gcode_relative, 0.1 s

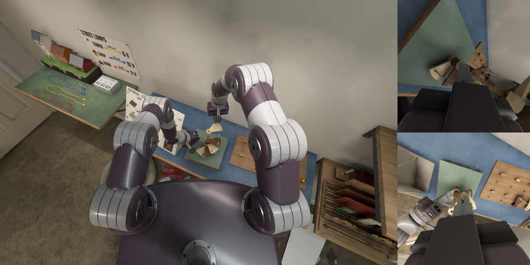R 510 -84 276, 0 0 -100, 13 -99 0, 4. L 462 -16 126, 25 -70 -67, 24 -63 74, 0. Base. Camera 11 2 1007, 50 0 -87, 1 -100 0

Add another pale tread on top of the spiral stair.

T1 G91 G1 X-0.3 Y-0.2 Z-6.7 A0.0 B0.0 C0.0 S0.0
T2 G91 G1 X0.0 Y0.0 Z0.0 A0.0 B0.0 C0.0 S0.1
